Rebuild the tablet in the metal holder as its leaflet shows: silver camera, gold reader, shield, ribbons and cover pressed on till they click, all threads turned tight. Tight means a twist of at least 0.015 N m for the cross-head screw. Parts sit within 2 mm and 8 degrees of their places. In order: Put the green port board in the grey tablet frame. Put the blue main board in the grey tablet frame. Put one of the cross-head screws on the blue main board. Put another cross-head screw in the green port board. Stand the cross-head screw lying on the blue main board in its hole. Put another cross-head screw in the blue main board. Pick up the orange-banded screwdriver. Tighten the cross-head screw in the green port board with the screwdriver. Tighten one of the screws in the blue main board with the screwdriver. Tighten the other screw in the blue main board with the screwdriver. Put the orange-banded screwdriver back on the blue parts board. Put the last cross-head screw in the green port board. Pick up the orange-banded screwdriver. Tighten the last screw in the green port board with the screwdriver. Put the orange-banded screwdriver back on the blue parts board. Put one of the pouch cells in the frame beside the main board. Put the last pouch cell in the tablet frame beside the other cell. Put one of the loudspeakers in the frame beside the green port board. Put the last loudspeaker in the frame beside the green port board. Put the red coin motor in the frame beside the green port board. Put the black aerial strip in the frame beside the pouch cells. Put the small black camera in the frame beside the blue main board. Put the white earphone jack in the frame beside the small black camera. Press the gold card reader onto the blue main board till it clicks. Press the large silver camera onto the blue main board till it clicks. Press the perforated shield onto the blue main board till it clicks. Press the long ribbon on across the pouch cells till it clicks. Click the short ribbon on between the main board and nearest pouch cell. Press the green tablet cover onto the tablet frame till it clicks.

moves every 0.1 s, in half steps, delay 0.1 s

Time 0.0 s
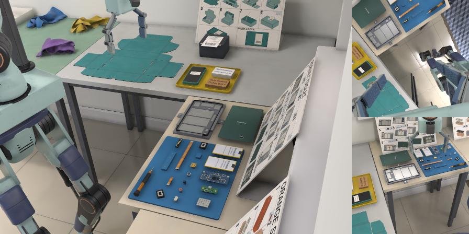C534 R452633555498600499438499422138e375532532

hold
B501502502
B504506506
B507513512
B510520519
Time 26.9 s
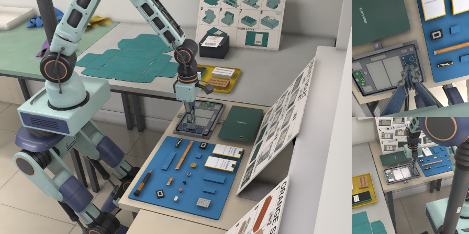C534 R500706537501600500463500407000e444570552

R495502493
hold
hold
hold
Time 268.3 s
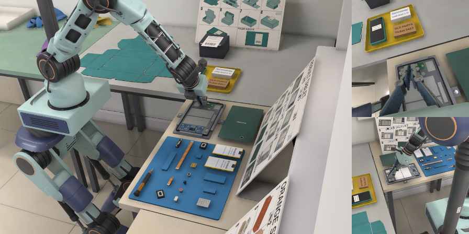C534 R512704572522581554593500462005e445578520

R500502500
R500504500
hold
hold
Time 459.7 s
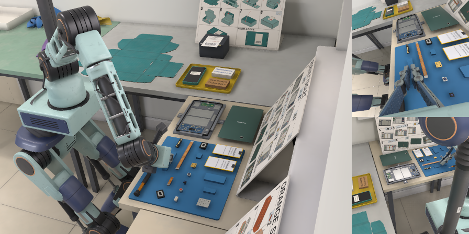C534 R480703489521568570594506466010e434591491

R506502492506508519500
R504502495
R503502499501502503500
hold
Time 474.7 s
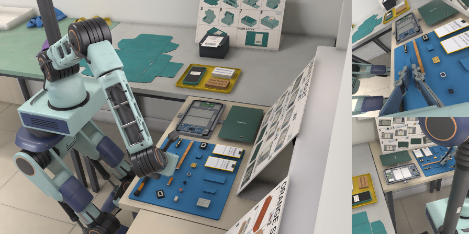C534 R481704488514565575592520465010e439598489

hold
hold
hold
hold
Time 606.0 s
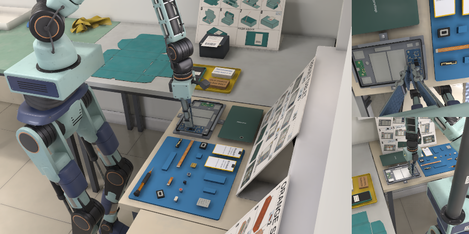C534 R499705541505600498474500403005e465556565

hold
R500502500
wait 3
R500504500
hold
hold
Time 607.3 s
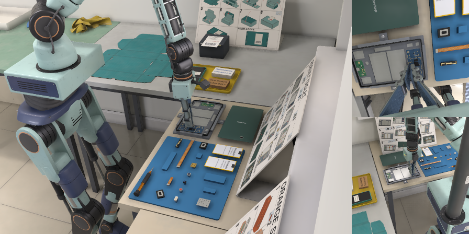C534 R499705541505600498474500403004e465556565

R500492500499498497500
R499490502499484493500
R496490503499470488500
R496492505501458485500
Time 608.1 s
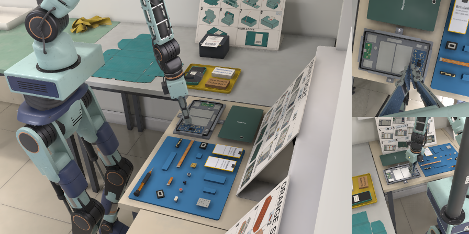C534 R497703542522598503518499402004e458550528

R496496505510448480500
R494496504512446479500
R492498503514446480500
R494498499515446483500
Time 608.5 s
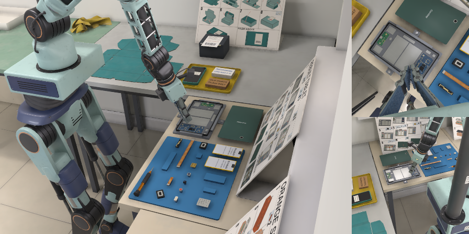C534 R496702543532593520555499416004e448557501

R494500499516446486500
R491502500518446486500
R492502498520446487500
R494502495520446490500
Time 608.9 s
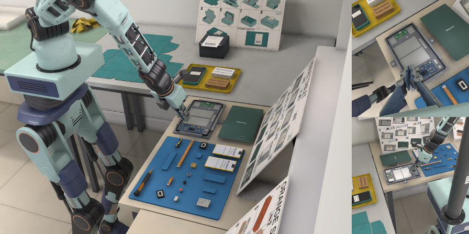C534 R494701543528586543584499446004e436569482

R495502496521446493500
R497502496521448493500
R497504496522448495500
R496504498521446499500
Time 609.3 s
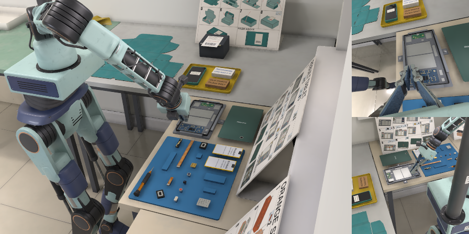C534 R493702541511576564599499484004e432586473

R498504499520446501500
R500504500521446503500
R500504500522446506500
R499506502519450507500
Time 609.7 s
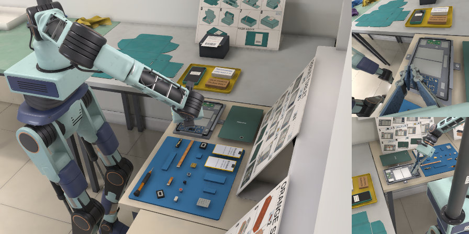C534 R493702541481565574597500525004e443603477

R499508502514460507500
R496506503509474504500
hold
hold
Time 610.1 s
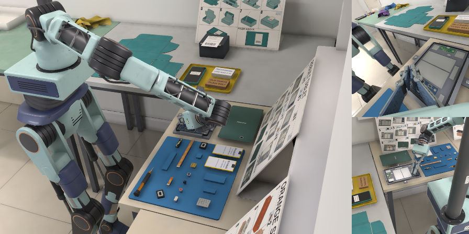C534 R493704541460556572587500549004e452611484

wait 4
R502500501
hold
R502500501
hold
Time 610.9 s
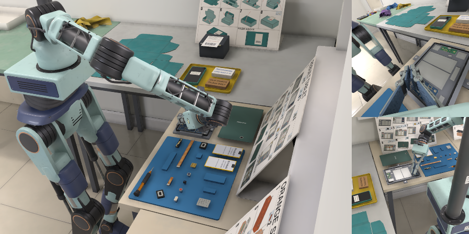C534 R493704541460556572587500549004e452611484

hold
R500502500500498500500
R499504497500496500500
R499504497
R500504500
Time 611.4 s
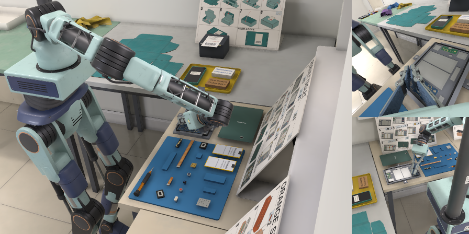C534 R493704541459556571587500550004e453612484

hold
R500502500
hold
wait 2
R500500500499498502500
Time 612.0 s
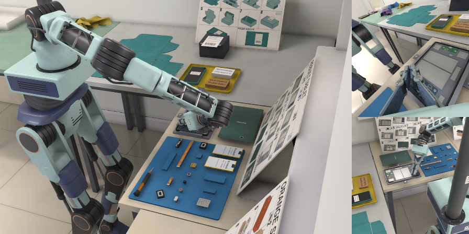C534 R493705541459556572587500550004e453612484

R500500500501496503500
hold
hold
R500500500
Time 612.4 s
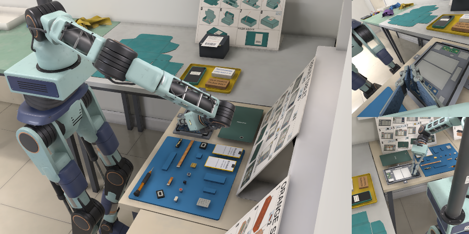C534 R493705541457556571586501552004e454613486

hold
hold
hold
R500502500
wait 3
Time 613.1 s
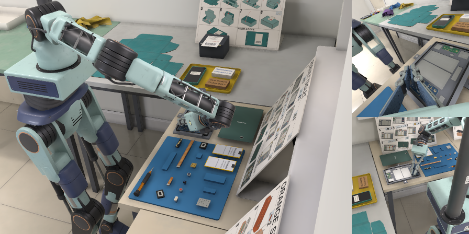C534 R493705541457556571586501552005e454613486

R500496500
R500490500
R500484500
R500482500
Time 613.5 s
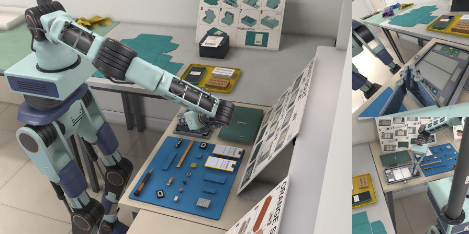C534 R493703541457556571586501552005e453612485

R500488500
hold
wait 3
R500498500e502498501
Re499500497
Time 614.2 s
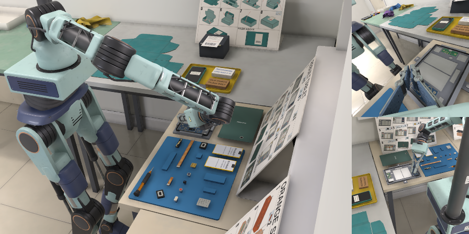C534 R493702541457556571586501552005e453610485

hold
Re494508495
Re494508495
Re496506498
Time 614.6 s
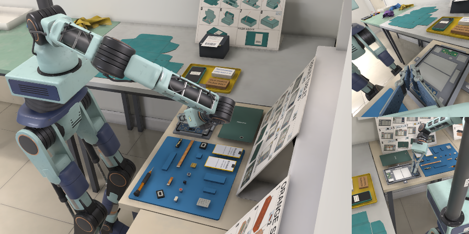C534 R493701541457556571586500552005e452612484

Re496506498
Re493512497
Re491512496
Re491514496
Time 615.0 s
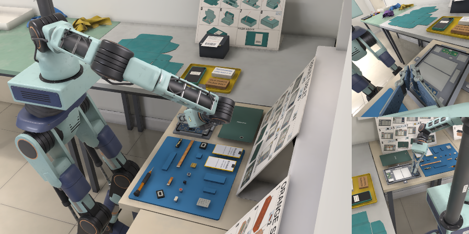C534 R493701541457556571586501551005e451613483

Re493514497
Re492512498
Re494514499
Re492516498
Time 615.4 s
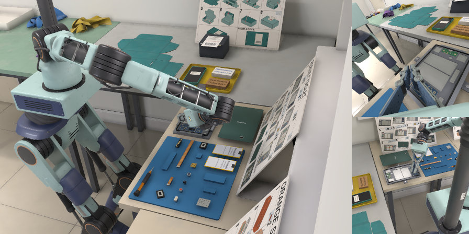C534 R493701541457556571586501551005e449616483

Re492516498
Re494516499
Re493516501
R501502498e493516501
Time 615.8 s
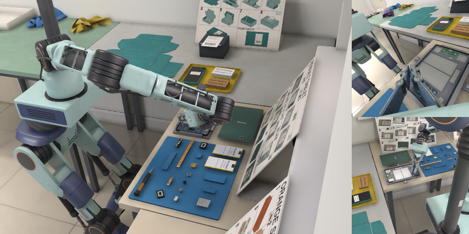C534 R493701541457556571586501551005e447619482

Re495514502
hold
Re498508499
hold
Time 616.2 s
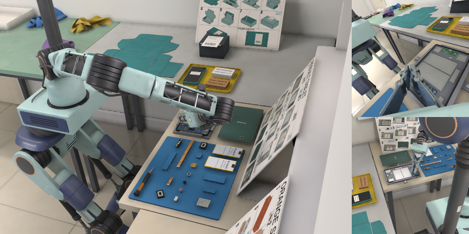C534 R493701541457556571586500551005e446621483

hold
hold
hold
R495492496496512498521
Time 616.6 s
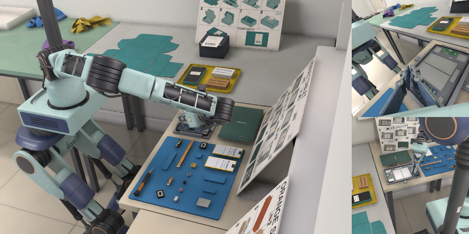C534 R493701541457556571586501552005e446622482

R492482489493526497500
R487480480491540496500
R485486475488552497500
R484490470488556497500
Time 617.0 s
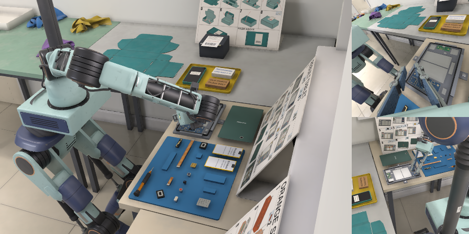C534 R491698537480562576597501525026e430610477

R484492470487558498500
R484494470487558500500
R483496472487558500500
R484496472486556502500
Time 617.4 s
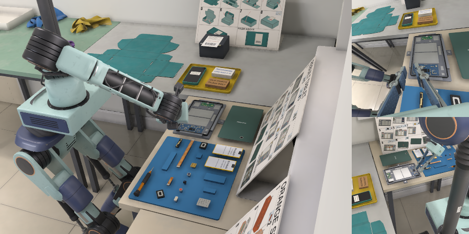C534 R487697531513569571598500481026e409595477

R486496473487556505500
R486498473488556506500
R485498471488556506500
R487498472489556508500
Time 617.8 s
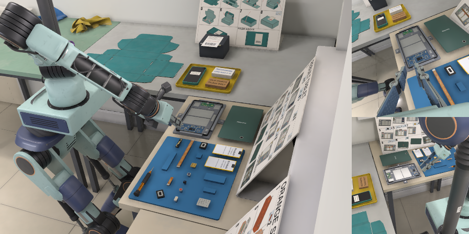C534 R484696525538577552581500441026e395581486

R489498472490556511500
R489500472490556511500
R489500472492556512500
R490500471494556513500
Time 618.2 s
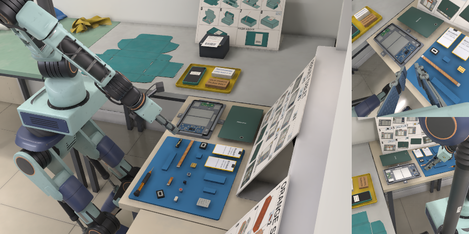C534 R481696519549583527548500412026e392570499

R489500472494552513500
R491502478495544515500
R495502482495534520500
R497502483497530521500
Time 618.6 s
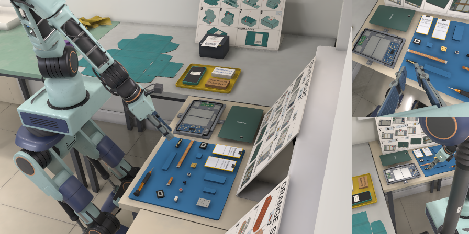C534 R479696513545589508516500401026e400561515

R499500484497528521500e552480585
R498500486499526520500e542492565
R496500485499528520500e536496549
R496500480499530520500e534498534
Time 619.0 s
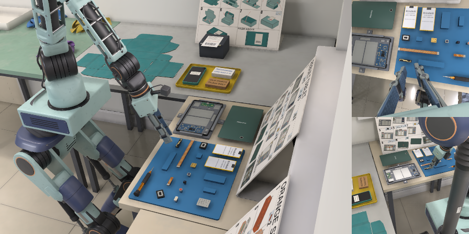C534 R479696510532595499495501400026e409558529

R494502475501540525500e540502524
R491502469504550524500e540506513
R488504465504556520500e532508507
R486504464502556510500e522506504
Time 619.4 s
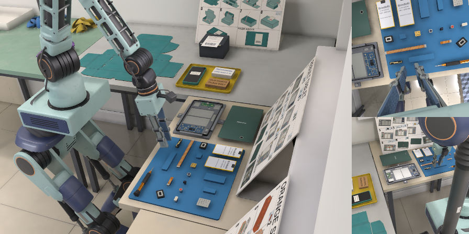C534 R477696504515599494461500408026e417559533

R485502466498558499500
R484502470495556493500
R483502472491556491500
R484502470490554493500
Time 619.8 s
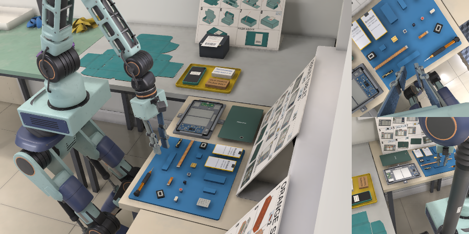C534 R474697497514598485426500433026e419559536

R484502468498556499500
R485504466506558505500
R486506464513556506500
R485506466513556504500
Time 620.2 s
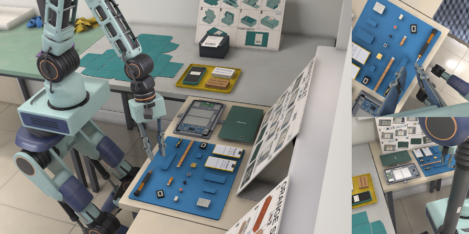C534 R470698489505599484405500469026e423561535

R483506465512558503500
R484508468513556502500
R482510469513556500500
R483512472512554497500
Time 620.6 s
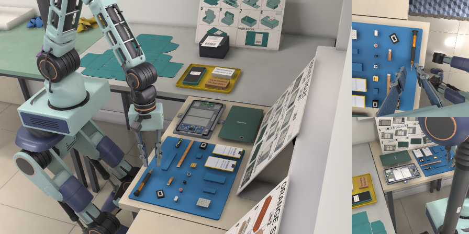C534 R467699482499600494401500513026e428564529

R487514476510544498500
R491514482507532499500
R495510493
hold
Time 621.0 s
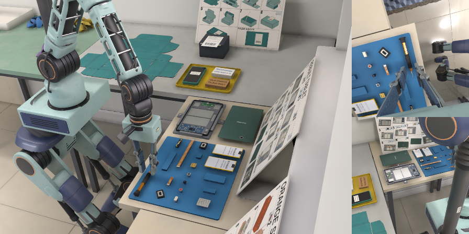C534 R464702478499600500407499536026e430566525

hold
R502500501500500500500
hold
R502506501499500497500
R503512499499500497496
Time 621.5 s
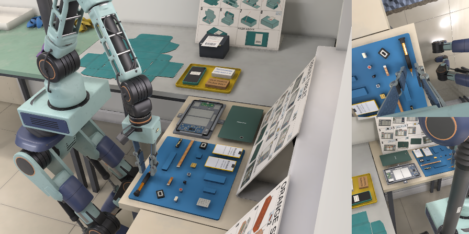C534 R465702478500600500407500536026e430566524

R501516498
R500516500
R499514502
R500508500
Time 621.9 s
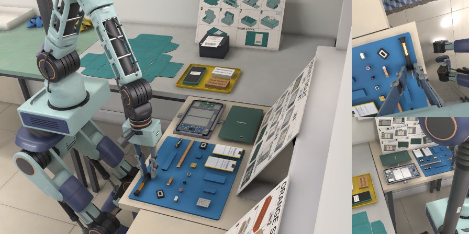C534 R465705478500600499407501536022e431568523

hold
hold
R498500499498500499488
hold
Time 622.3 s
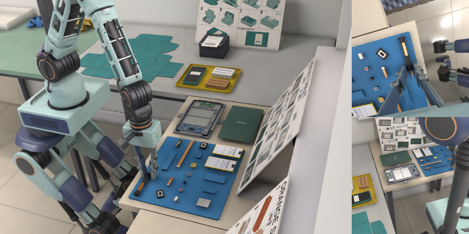C534 R465706478501600499407501536022e431568523

hold
hold
R502496501
R502486501
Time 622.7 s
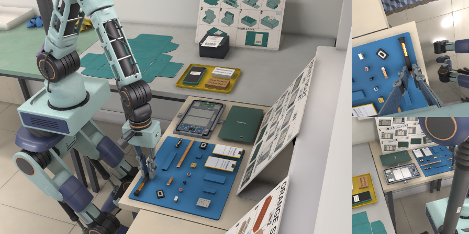C534 R464706478501600499407501536012e431568523

R503472504499500502500
R509462513494500504500
R522462528487500505500
R538470550480500508500
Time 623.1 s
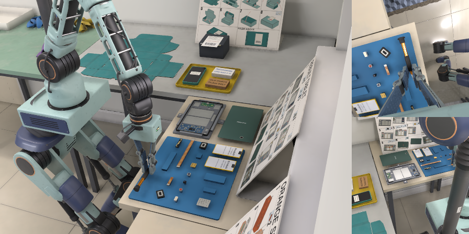C534 R466700480499600495407501537012e429564530

R550482567475500510500
R556490576472500513500
R557494579470500512500
R559500580471500510500e543522581
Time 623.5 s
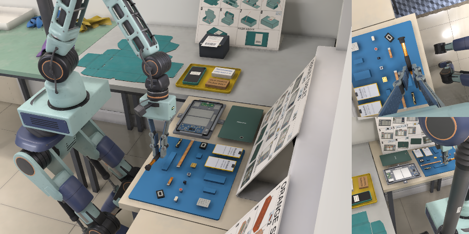C534 R477696495492597477407501536012e435565549

R559504580471500510500e547532581
R556510576472502511500
R552514572475502510500
R543518559479500507500
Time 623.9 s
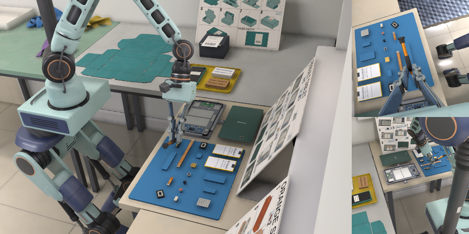C534 R490697512483589457407501537012e446573566

R532522544484500506500
R518522527489500504500
R509520513495500502500
hold
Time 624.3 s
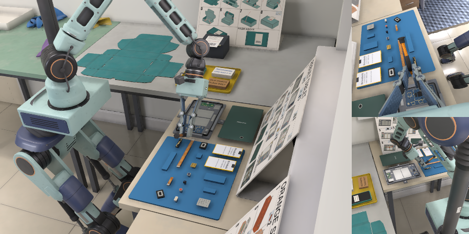C534 R496701521479582447407501537012e452581575

R502504501
hold
hold
R502498505
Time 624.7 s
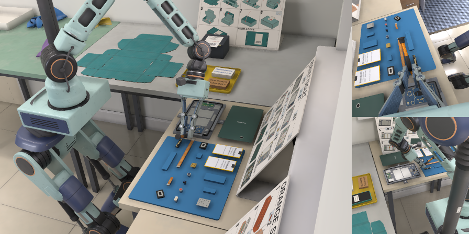C534 R496702521480582447407501537012e453581575

R505498509
R505496509506500496500
R502494505513500495500
R502492505517500493500
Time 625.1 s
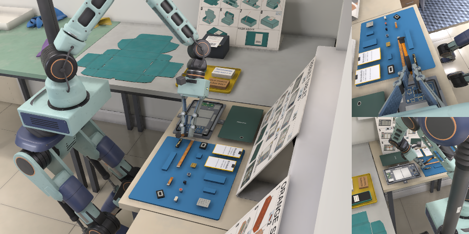C534 R497702522481585451407501537013e451579573

R504492506517500493500
R503492508519498494500
R503490508519500494500
R503492508517500493500
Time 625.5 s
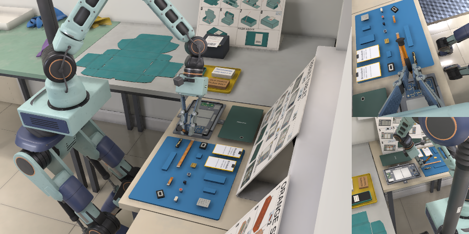C534 R497700523486591462407501537013e447574566

R503494508517500493500
R503496508519500494500
R502496505518500495500
R502496505516500494500
